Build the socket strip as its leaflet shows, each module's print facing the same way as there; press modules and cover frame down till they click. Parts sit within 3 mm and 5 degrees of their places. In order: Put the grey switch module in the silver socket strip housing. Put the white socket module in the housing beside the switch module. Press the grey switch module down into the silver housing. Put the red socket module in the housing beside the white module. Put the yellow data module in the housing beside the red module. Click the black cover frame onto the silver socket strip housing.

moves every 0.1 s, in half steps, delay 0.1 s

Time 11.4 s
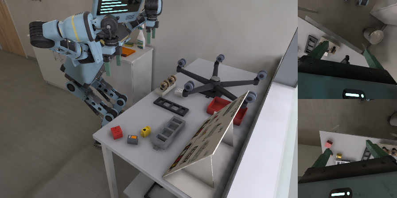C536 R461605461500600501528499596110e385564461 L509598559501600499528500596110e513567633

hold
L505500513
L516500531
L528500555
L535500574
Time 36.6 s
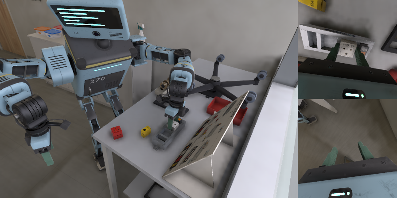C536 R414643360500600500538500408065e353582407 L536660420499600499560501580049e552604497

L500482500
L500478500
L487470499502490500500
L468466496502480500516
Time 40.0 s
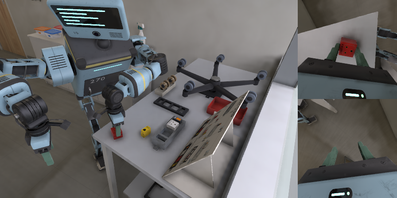C536 R414643360500600500539500408065e353582407 L466664412500600499456500590044e516601470

L500500500500500502490
L500500500500500500490
L500500500500500500490
L500500500
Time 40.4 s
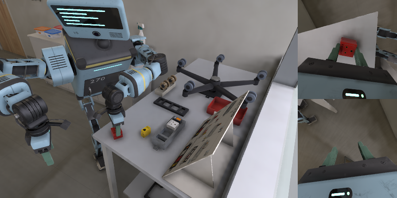C536 R414643360500600500539500408065e353582407 L466664412500600500456500590044e516602470

hold
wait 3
L500472500
L502442500500498500500
L506426499500486500500e498454509
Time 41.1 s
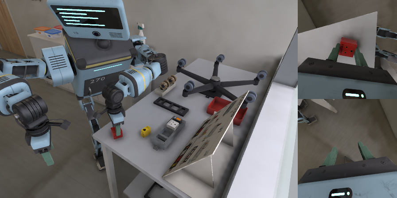C536 R414643360500600500539500408065e353582407 L466659412500600500456500590044e516599471

L512426499500468500500
L522444499500448500500
L534468498502432500500
L540486496502424500500
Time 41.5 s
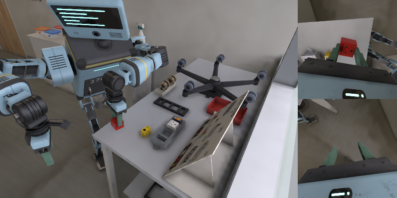C536 R414643360500600500539500408065e353582407 L470646411499600499431500572044e518591473

L543496498500422498500
L547500499500424498500
L545500499500424500500
L545500499500422500500
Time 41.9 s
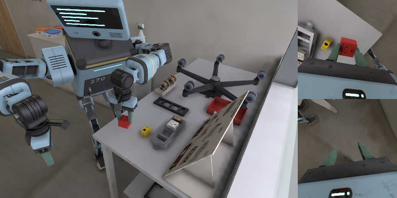C536 R414643360500600500539500408065e353582407 L480645411500600499402500522044e523589476

L545500499501424498500
L545500497502424500500e514486513
L545500497500422500500
L545498497500422498500
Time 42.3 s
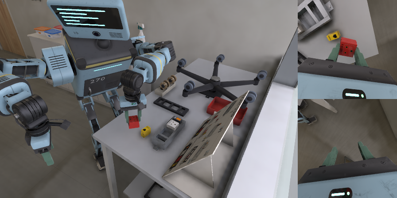C536 R414643360500600500538500408065e353582407 L489645410500600500407500463044e526586479

L545500499501424498500
L545500499500424500500
L545500499500424500500
L545500497501422498500
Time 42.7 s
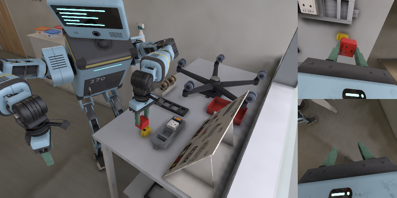C536 R414643360500600500539500408065e353582407 L499645410500600500443500418044e530585482

L545500497501422498500
L545500499500424498500
L545500499500424500500
L545500499500422500500
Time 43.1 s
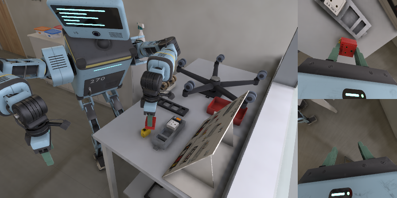C536 R414643360500600500539500408065e353582407 L510645410501600500499500400044e532584483

L545500497500424498500
L545500497500424498500e501490506
L543504500502424500500
L543512498500432500500
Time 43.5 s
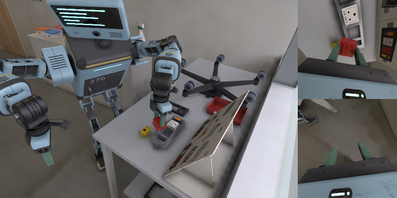C536 R414643360500600500539500408065e353582407 L520645409501600500555500417044e533583485

L541524498500444500500
L529532499500466500500
L515534500
L504522501
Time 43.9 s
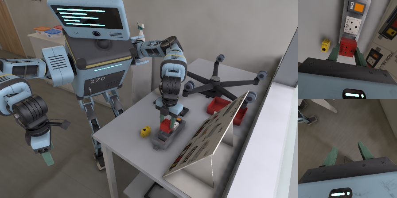C536 R414643360500600500539500408065e353582407 L527651409500600500580500440044e535586485

hold
hold
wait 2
L500502500
L500506500
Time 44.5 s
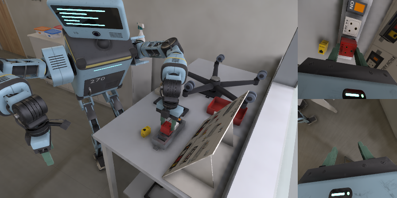C536 R414643360500600500538500408065e353582407 L527652409500600500580500440044e535587485

L500512500
L500516500
L498518500
L498518500
